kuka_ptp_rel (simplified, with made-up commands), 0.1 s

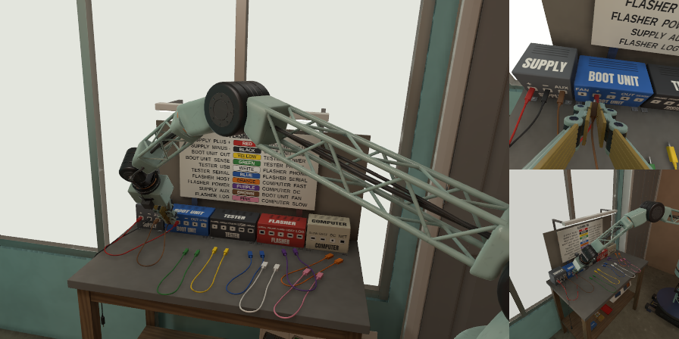R joints 29 70 54 132 -49 -86, 927 -714 92, -4 -62 -78, -100 5 2, 12. Torso joints 149. Camera 386 554 694, 16 -94 -28, -98 -18 4

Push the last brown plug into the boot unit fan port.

PTP_REL {A1 0.02, A2 1.35, A3 -2.62, A4 0.88, A5 -0.81, A6 -1.33}
GRIP(0.0)
